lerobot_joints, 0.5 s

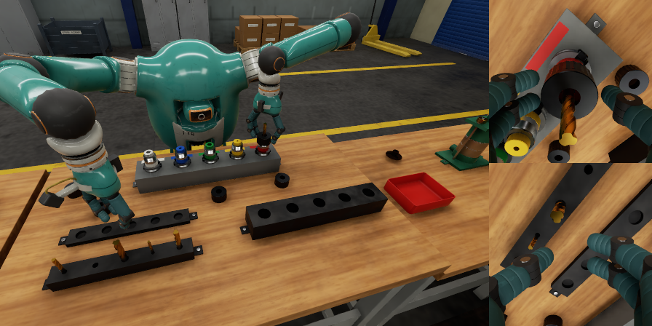R joints 125 60 -88 71 -72 93 -5, 604 -220 145, 0 0 -100, -74 -68 0, 29, tips 0 -24 146, 12 22 147, -12 22 147. L joints 144 83 -102 135 -65 78 111, 352 189 127, 1 0 -100, 80 60 1, 53, tips 0 36 145, 12 -35 146, -12 -35 147. Torso joints 407. Base. Camera 969 -61 549, -74 22 -63, 26 96 3
{"right_j1.pos": 124.6, "right_j2.pos": 59.9, "right_j3.pos": -87.8, "right_j4.pos": 70.7, "right_j5.pos": -72.0, "right_j6.pos": 93.2, "right_j7.pos": -5.1, "right_grip.pos": 23, "right_thumb_x.pos": 0.0, "right_thumb_y.pos": -23.5, "right_thumb_z.pos": 145.5, "right_index_x.pos": 11.5, "right_index_y.pos": 22.5, "right_index_z.pos": 146.8, "right_middle_x.pos": -11.5, "right_middle_y.pos": 22.3, "right_middle_z.pos": 146.6, "left_j1.pos": 144.5, "left_j2.pos": 83.2, "left_j3.pos": -101.7, "left_j4.pos": 134.7, "left_j5.pos": -65.0, "left_j6.pos": 78.2, "left_j7.pos": 111.4, "left_grip.pos": 42, "left_thumb_x.pos": 0.0, "left_thumb_y.pos": 35.8, "left_thumb_z.pos": 145.0, "left_index_x.pos": 11.5, "left_index_y.pos": -34.6, "left_index_z.pos": 146.4, "left_middle_x.pos": -11.5, "left_middle_y.pos": -34.8, "left_middle_z.pos": 146.8, "t1.pos": 406.8, "forward.pos": 0.0, "left.pos": 0.0, "turn_left.pos": 0.0}

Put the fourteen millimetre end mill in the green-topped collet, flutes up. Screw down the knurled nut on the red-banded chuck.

{"right_j1.pos": 122.9, "right_j2.pos": 56.3, "right_j3.pos": -88.1, "right_j4.pos": 63.3, "right_j5.pos": -73.2, "right_j6.pos": 92.5, "right_j7.pos": -9.5, "right_grip.pos": 23, "right_thumb_x.pos": 0.0, "right_thumb_y.pos": -22.9, "right_thumb_z.pos": 145.4, "right_index_x.pos": 11.5, "right_index_y.pos": 22.6, "right_index_z.pos": 146.8, "right_middle_x.pos": -11.5, "right_middle_y.pos": 22.4, "right_middle_z.pos": 146.5, "left_j1.pos": 147.7, "left_j2.pos": 82.9, "left_j3.pos": -105.9, "left_j4.pos": 134.9, "left_j5.pos": -64.8, "left_j6.pos": 76.5, "left_j7.pos": 159.1, "left_grip.pos": 43, "left_thumb_x.pos": 0.0, "left_thumb_y.pos": 35.2, "left_thumb_z.pos": 145.1, "left_index_x.pos": 11.5, "left_index_y.pos": -34.6, "left_index_z.pos": 146.5, "left_middle_x.pos": -11.5, "left_middle_y.pos": -35.5, "left_middle_z.pos": 146.8, "t1.pos": 407.7, "forward.pos": -0.1, "left.pos": 0.1, "turn_left.pos": 0.0}
